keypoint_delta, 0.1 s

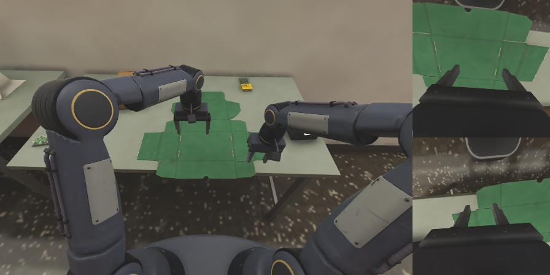R 188 565 368, -8 100 0, -100 -8 0, 50. L -51 519 469, 0 100 -1, -100 0 0, 100. Base. Head 0 50. Camera 1442, 0 77 64, 100 0 0

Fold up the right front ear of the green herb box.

R493532505495499502504500502 L516550513501500500501499500 B500500500
